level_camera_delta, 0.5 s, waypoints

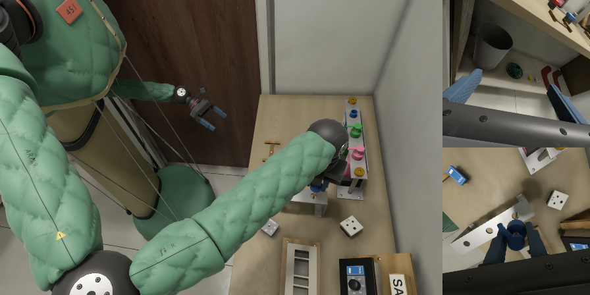R 146 709 359, 1 100 0, 87 -1 -49, 31. L -174 937 830, 75 44 -50, -38 -33 -86, 110. Base. Camera 1693, -14 80 58, 99 17 0

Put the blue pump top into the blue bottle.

R505453519500496501490 L500500500 B500500500
